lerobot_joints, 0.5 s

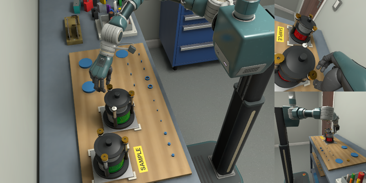R joints 93 48 -102 102 85 -43 7, 564 -78 179, 1 0 -100, 65 76 0, 27, tips 15 25 124, 24 68 125, 6 67 125, -10 40 66, -21 39 60. Torso joints 784. Base. Camera 626 814 1088, -15 -67 -73, -97 22 0
{"j1.pos": 92.5, "j2.pos": 48.3, "j3.pos": -101.6, "j4.pos": 102.5, "j5.pos": 84.7, "j6.pos": -43.3, "j7.pos": 6.8, "grip.pos": 29, "thumb_x.pos": 15.0, "thumb_y.pos": 25.1, "thumb_z.pos": 124.5, "index_x.pos": 23.7, "index_y.pos": 67.6, "index_z.pos": 125.0, "middle_x.pos": 5.9, "middle_y.pos": 67.3, "middle_z.pos": 124.9, "ring_x.pos": -9.8, "ring_y.pos": 40.0, "ring_z.pos": 66.2, "little_x.pos": -21.0, "little_y.pos": 39.0, "little_z.pos": 59.5, "t1.pos": 783.5, "forward.pos": 0.0, "left.pos": 0.0, "turn_left.pos": 0.0}

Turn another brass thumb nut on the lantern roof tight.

{"j1.pos": 93.5, "j2.pos": 51.2, "j3.pos": -103.4, "j4.pos": 111.9, "j5.pos": 77.1, "j6.pos": -43.2, "j7.pos": 16.5, "grip.pos": 28, "thumb_x.pos": 16.4, "thumb_y.pos": 26.5, "thumb_z.pos": 124.7, "index_x.pos": 23.7, "index_y.pos": 68.6, "index_z.pos": 125.0, "middle_x.pos": 6.0, "middle_y.pos": 67.7, "middle_z.pos": 125.1, "ring_x.pos": -9.9, "ring_y.pos": 40.0, "ring_z.pos": 65.6, "little_x.pos": -20.7, "little_y.pos": 39.0, "little_z.pos": 59.6, "t1.pos": 786.3, "forward.pos": 0.0, "left.pos": 0.1, "turn_left.pos": 0.1}
